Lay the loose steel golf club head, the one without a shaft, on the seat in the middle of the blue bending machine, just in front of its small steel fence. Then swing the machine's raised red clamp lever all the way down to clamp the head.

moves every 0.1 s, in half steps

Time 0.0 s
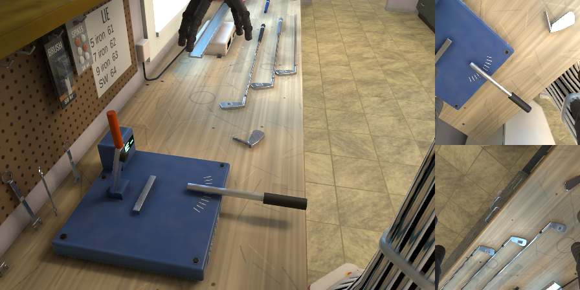C537 R597539498500600500414500450126t518426647i518574647m482574647r482426647e677493511 L501564434500600500586500551126t518574647i518426647m482426647r482574647e527478362

R501498498 L501498498
L507510494507502503500
L515532489519504506500
L525556482531508509500
L528574479538510512500
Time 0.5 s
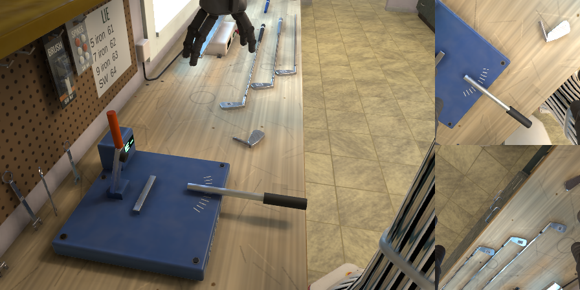C537 R597539498500600500414500450126t518426647i518574647m482574647r482426647e677493511 L503573433496599515588497547126t518574647i518426647m482426647r482574647e527483352

L536586482542510513500
L541594491543510511500e505570422
L544598499539506510500e502556453
L545602506531502509500
L543596516522498505500
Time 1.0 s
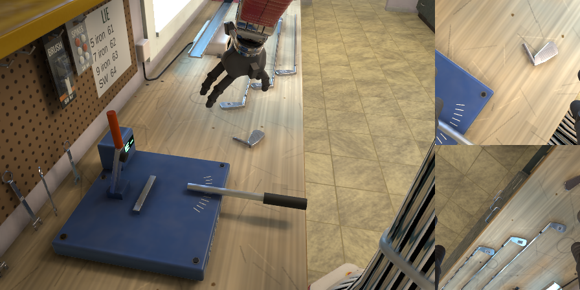C537 R597539498500600500414500450126t518426647i518574647m482574647r482426647e677493511 L514598433489588546591490540126t518574647i518426647m482426647r482574647e526501335

L538586524511492500500
L529576529503488499500
L523566533493484495500e511680500
L519554538488482493500e516664524
L523548544484482491500
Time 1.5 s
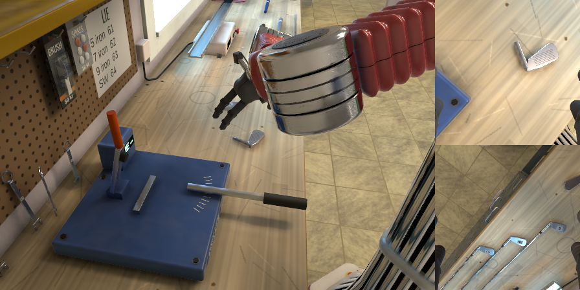C537 R597539498500600500414500450126t518426647i518574647m482574647r482426647e677493511 L520616442487589543585488551126t518574647i518426647m482426647r482574647e526540335

L521550552477480488500
L522554561469476485500
L523556570464472483500t500497500i500503500m500503500r500497500
L527564576463468480500t500495500i500505500m500505500r500495500
L527572574462470482500t500495500i500505500m500505500r500495500
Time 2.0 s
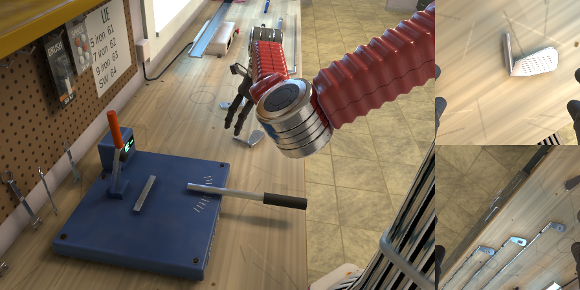C537 R597539498500600500414500450126t518426647i518574647m482574647r482426647e677493511 L526631458495599513569494572124t518570647i518430647m482430647r482570647e532571364

L527576561471476486500t500496501i500506502m500506502r500494502
L523576544480482492500t500501500i500500499m500500499r500500499
L516564524491490496500t500501500i500501500m500501500r500499500
L509542510496496498500t500494502i500510502m500510502r500490502
R502496496 L503520503500498500500t500499500i500499500m500499500r500501500
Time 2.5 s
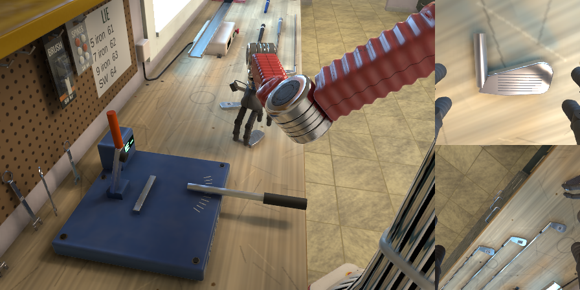C537 R597539498500600500414500450126t518426647i518574647m482574647r482426647e677493511 L531648466500600499560500580113t518566648i518437648m482437648r482563648e540580385

Lt500500499
Li500495498m500495498r500505498
hold
hold
hold
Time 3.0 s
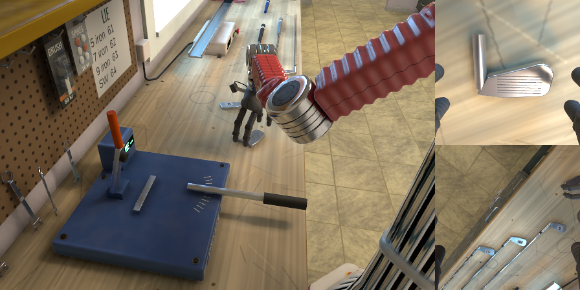C537 R597539498500600500414500450126t518426647i518574647m482574647r482426647e677493511 L531648466500600500560500580119t518568647i518433646m482433646r482568646e540580385

L502494496
hold
hold
hold
L502498501t500496500i500503500m500503500r500497500
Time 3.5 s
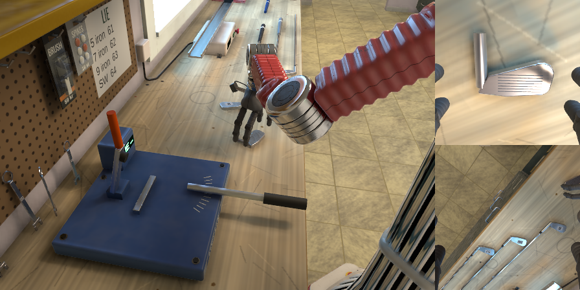C537 R597539498500600500414500450126t518426647i518574647m482574647r482426647e677493511 L531648466500600500560500580119t518568647i518433646m482433646r482568646e540580385

L503500503t500494500i500506500m500506500r500494500
L504504506
L505506504t500497500i500505500m500505500r500495500
L504508502i500503500m500503500r500497500
L503510499t500498500
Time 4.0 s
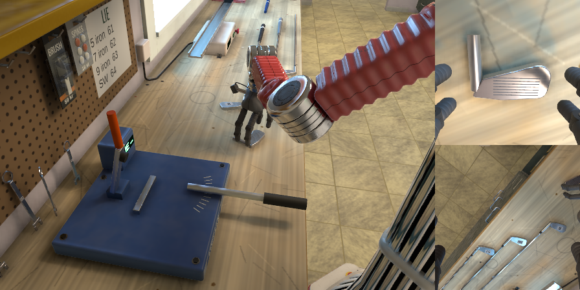C537 R597539498500600500414500450126t518426647i518574647m482574647r482426647e677493511 L531650467500600500560500580105t518561647i518440646m482440646r482560646e541580386

L501510498t500501500i500502500m500502500r500498500
L501510498t500497501i500508501m500508501r500492501
L501508498t500499500i500501500m500501500r500499500
L501510498i500499500m500499500r500501500
L501510498
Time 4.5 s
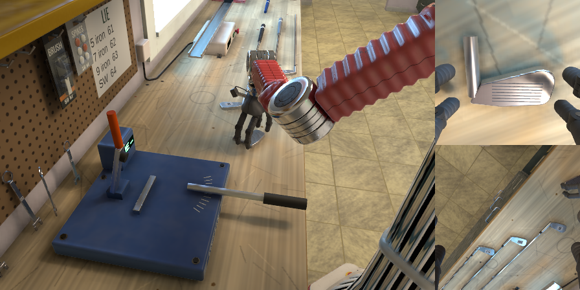C537 R597539498500600500414500450126t518426647i518574647m482574647r482426647e677493511 L531653467500600500560500580101t518559647i518442647m482442647r482558647e542581386

L501510498
L500508500
L500508500
L501508498
L501510498
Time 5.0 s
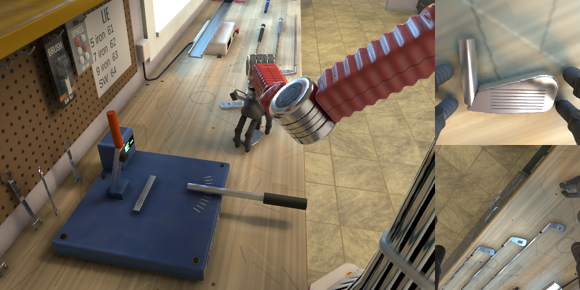C537 R597539498500600500414500450126t518426647i518574647m482574647r482426647e677493511 L531655467500600500560500580102t518559647i518441647m482441647r482558647e542582387

L501498498
Lr500501500
hold
hold
hold
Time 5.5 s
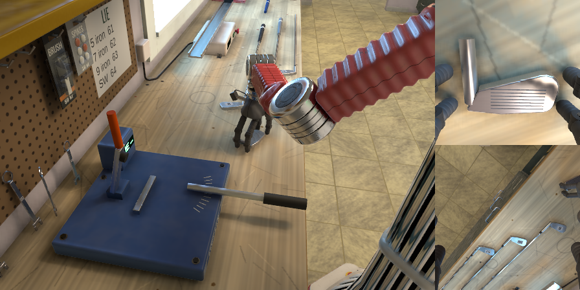C537 R597539498500600500414500450126t518426647i518574647m482574647r482426647e677493511 L531655467500600500560500580102t518559647i518441647m482441647r482559646e542582387

hold
Lt500499500i500501500m500501500r500499500
Lt500495500i500504500m500504500r500495500
Li500505500m500505500
Lt500496500i500505500m500505500r500494500
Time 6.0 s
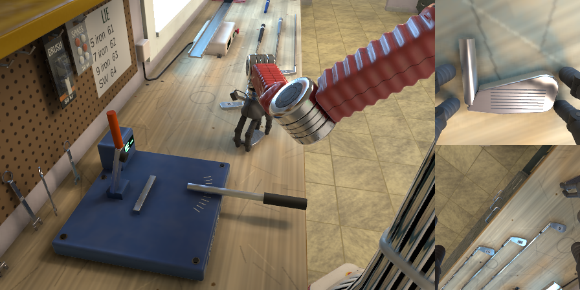C537 R597539498500600500414500450126t518426647i518574647m482574647r482426647e677493511 L531655467500600500560500580095t518555647i518444646m482444646r482556646e542582387

Lt500498500i500506500m500506500r500494500
Lt500498500i500506500m500506500r500494500
Lt500498500i500506500m500506500r500494500
Lt500497500i500506500m500506500r500499500
Lt500497500i500501501m500506501
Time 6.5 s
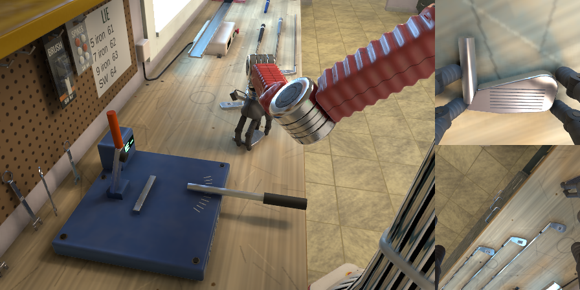C537 R597539498500600500414500450126t518426647i518574647m482574647r482426647e677493511 L531655467500600500560500580086t518552647i518450646m482451646r482552646e542582387

Lt500497500m500506501
Lt500501500
Lt500494500i500511500m500510500r500489501
Lt500484500i500525498m500524498r500474499
L503498499t500473497i500538493m500537493r500461494
